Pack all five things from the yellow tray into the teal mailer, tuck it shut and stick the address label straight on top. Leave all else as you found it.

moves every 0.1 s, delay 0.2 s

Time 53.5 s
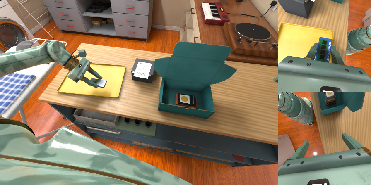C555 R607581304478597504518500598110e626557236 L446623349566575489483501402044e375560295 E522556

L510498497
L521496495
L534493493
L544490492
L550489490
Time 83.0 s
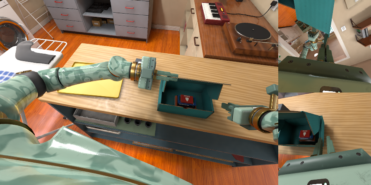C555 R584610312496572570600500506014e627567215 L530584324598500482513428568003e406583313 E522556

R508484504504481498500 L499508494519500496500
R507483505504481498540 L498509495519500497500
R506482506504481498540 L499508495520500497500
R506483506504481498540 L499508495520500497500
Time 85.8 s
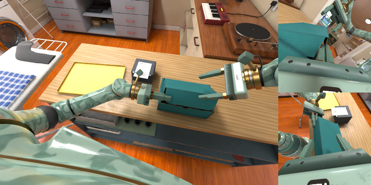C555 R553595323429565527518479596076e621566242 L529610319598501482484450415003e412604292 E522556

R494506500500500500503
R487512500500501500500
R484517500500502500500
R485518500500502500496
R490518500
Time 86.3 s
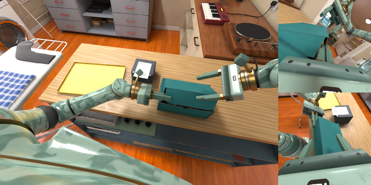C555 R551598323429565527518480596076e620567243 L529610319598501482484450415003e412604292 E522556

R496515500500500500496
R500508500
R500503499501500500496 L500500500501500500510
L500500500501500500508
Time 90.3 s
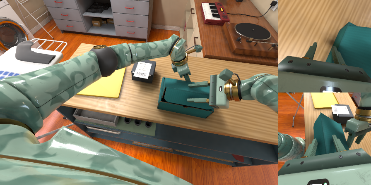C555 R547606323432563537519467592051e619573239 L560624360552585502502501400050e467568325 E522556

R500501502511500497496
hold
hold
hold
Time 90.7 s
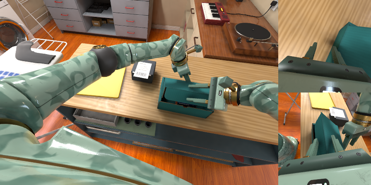C555 R547607324434559546518452586043e620575236 L560624360552585502502501400050e467568325 E522556

R500505501501501500504
R500511502501501500505
R500513503501501499500
R500512503500501500500
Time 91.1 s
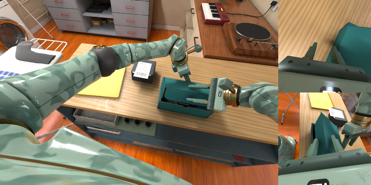C555 R547607324434558547518451585043e620575235 L560624360552585502502501400050e467568325 E522556

R500508501493501501500
R500503499486500503513
R499502496482500504500
R498501494482500504513 L500499498499500500500
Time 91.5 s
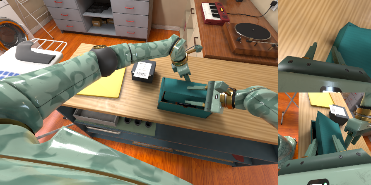C555 R547612324434559546519454587049e618577236 L560624360552585502502501400050e467568325 E522556

R497504491483500503500 L499490501496497498500
R497504490485500503500 L497479504493493496500
R498509491491500502500 L494472506491490495500
R498513494496500501500 L491471506490488494480
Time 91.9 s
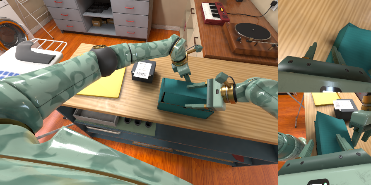C555 R547612322430565530521478595075e618574241 L560623360553585501503499400051e467567325 E522556

R499515496 L489476503488487493500
R499514497 L487483500488487493500
R499511499 L485489498488487493500e474513501
R499509499 L484492496488487493500
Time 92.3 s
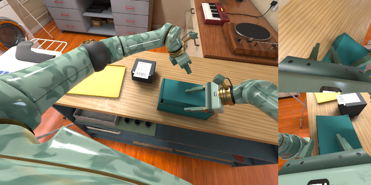C555 R546617320429566525521486597075e617576241 L556611362561579498521481404031e456566329 E522556

R500506499 L483495495487487493500
R500504499 L483495495488487493500
R500503500 L483496494488486493500
R500501499 L483496494488486493500
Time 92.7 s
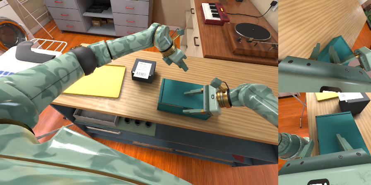C555 R546620320429566525521486597075e616577241 L550608361569573497534464413031e448571328 E522556

R503492498 L482496495487487493500
R508481499 L482495495487487493500
R516469502499502499500 L482496495488487493500
R523462506498505499460 L482496494488487493500
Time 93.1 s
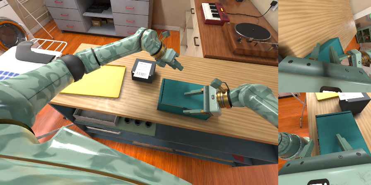C555 R547620319429566525521486597075e617577241 L542606359576565500546446429031e436577326 E522556

R532464515496509499460 L482496495488487493500
R537470524494512499460 L482497496488487493500
R541473529494514499465 L481498496488487493500
R541474530494515499500 L480498496488487493500
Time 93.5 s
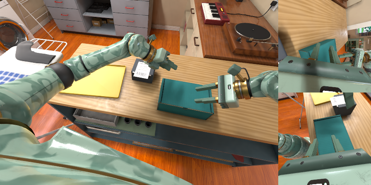C555 R556606323432568528528489595035e621568240 L535604357582557504551430450031e426583321 E522556

R539476528494514498500 L480497496488487493500
R536478525494513498500 L480498496488486493500
R528483520496511498500 L480499496488486493500
R519488514497508499500 L479499496488487493500
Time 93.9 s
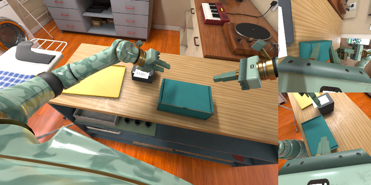C555 R573595335439572535547497588000e621561245 L526604355586550511551418474031e416587315 E522556

R509494507 L478499496488487493500
R503497502 L477500496488487493500
L478501496488487493500
L477501497488486493500
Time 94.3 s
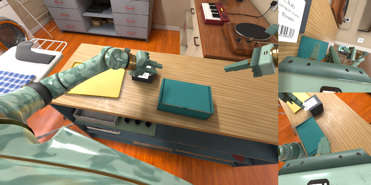C555 R582590341444574537556501583000e621556249 L517603354588543520545411499031e407591306 E522556

R500500499 L477501497488486493500
L476502497488487493500
L476502497488487493500
L477502497488487493500
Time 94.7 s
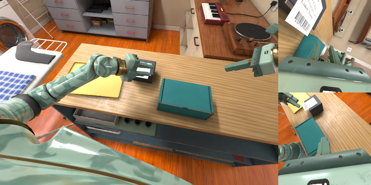C555 R582589341445574538556500583000e621556249 L508604352587539530533408523031e400594296 E522556

L479501497489487494500
L482501497491489495500
L489501498495493497500
hold
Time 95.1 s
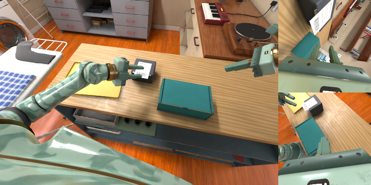C555 R582589341445574538556500583000e621556249 L498605351584536540518412543031e395597285 E522556

hold
L500500500
hold
L500501500500500500516
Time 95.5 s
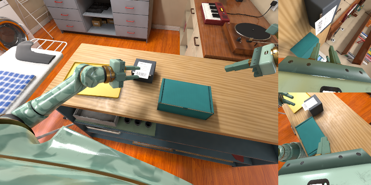C555 R582589341445574538556500583000e621556249 L495605350583536544512413548031e394599281 E522556

L500510502499501500500
L500519504
L501523509
L502522513
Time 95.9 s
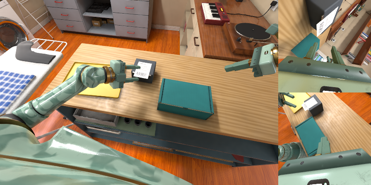C555 R582589341445574538556500583000e621556249 L495608351583536543513414549047e394599282 E522556

L503517516
L503512515500500500460
L502506510501500500460
L501502504501500500465
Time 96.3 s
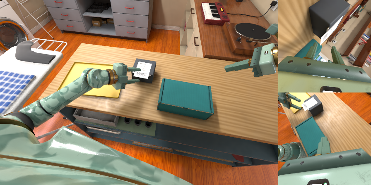C555 R582589341445574538556500583000e621556249 L496616357583536542513414549047e397600283 E522556

L500500501500500500500
L500502499
hold
hold
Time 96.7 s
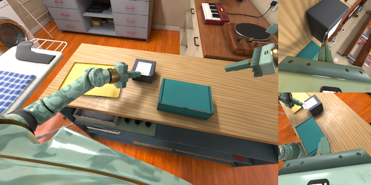C555 R582589341445574538556500583000e621556249 L496617359583535543512413547000e398600285 E522556

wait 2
L500500499
L500497500
L500493501
L501488502
L501485503e498495509
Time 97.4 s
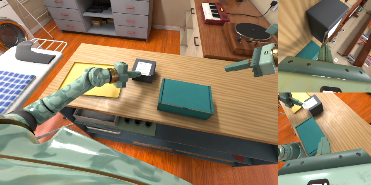C555 R582589341445574538556500583000e621556249 L496616359583535543512413548000e398600285 E522556

Re501496500 L501482503
L501479502502500500500
L501474502505500499500
L501468500508501498500
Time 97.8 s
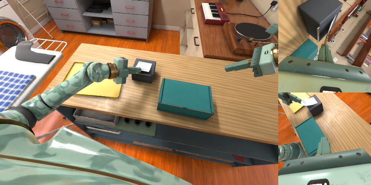C555 R582589341445574538556500583000e621556249 L497609360583536543513413548000e398598288 E522556

L502462499508501496500
L507466491501503494500
L512476482492505493500
L515486478487506492500
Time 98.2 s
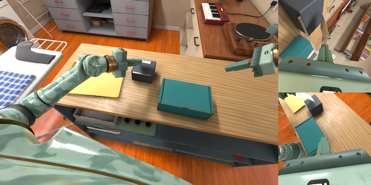C555 R582589341445574538556500583000e621555249 L498596360585528545510409540000e397597289 E522556

L515493477484507493500
L515495477484507493500
L515496477484507493500
L515495477483507493500
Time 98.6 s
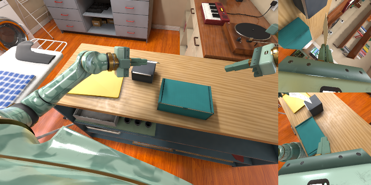C555 R582589341445574538556500583000e621555249 L504591351591527531505417556000e399597291 E522556

L514495478483507493500
L513494478483507494500
L512494478484508494500
L511493477484508494500
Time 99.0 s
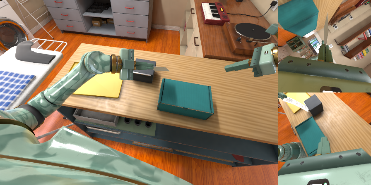C555 R582589341445574538556500583000e621555249 L510589342596522516503433574000e402600291 E522556

L511492478483507495500
L510491478483507495500
L509491478483508495500
L508490478483508495500
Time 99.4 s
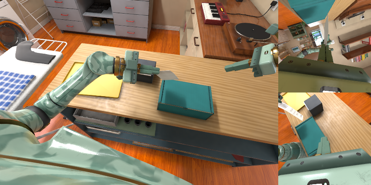C555 R582589341445574538556500583000e621555249 L515586333599516501507452587000e406602291 E522556

L507489479484508496500
L507488479484508496500
L506488480483509496500
L505488480483509496500
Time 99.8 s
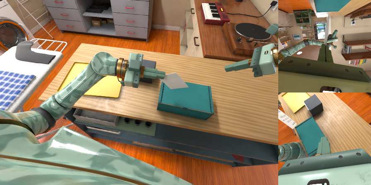C555 R582589341445574538556500583000e621555249 L518582324599508486515473595000e410604291 E522556

L504487481484509497500
L504487481484508497500
L503487482483509497500
L503486482483509497500
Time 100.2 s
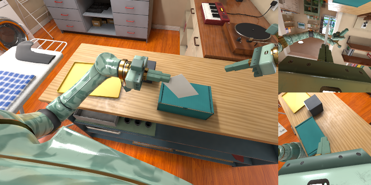C555 R582589341445574538556500583000e621555249 L521576316596498473527496596000e414606290 E522556

L502486483484509498500
L501485484484509498500
L500485485483509498500
L500485486483510498500
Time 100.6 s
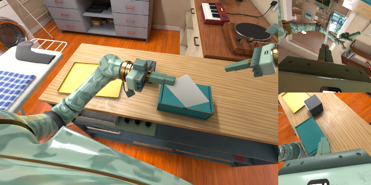C555 R582589341445574538556500583000e621555249 L522571309592486463539518590000e418608289 E522556

L500485487484510498500
L499484488484510499500
L498484488484510499500
L498484489484510499500
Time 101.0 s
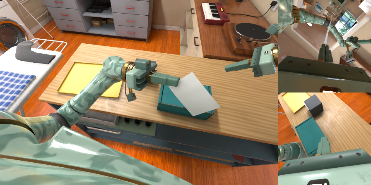C555 R582589341445574538556500583000e621555249 L522564303585472454553539575000e423610288 E522556

L498485490484510499500
L498485491484510499500
L497485492484510499500
L497485493484510499500
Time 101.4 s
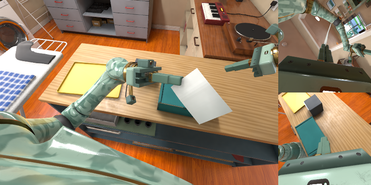C555 R582589341445574538556500583000e621555249 L521558299578462451563552558000e426611287 E522556

L497485495484511500500
L497485496484511500500
L497485496484511500500
L497486497484510500500e512505491
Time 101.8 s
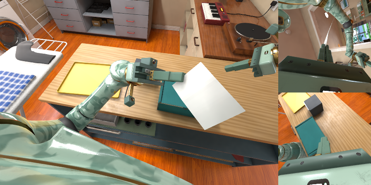C555 R582589341445574538556500583000e621555249 L520552297570449450570563534000e430613285 E522556

L497486498484510500500
L497487500484511500500
L497487501485511500500
L497488501485511500500
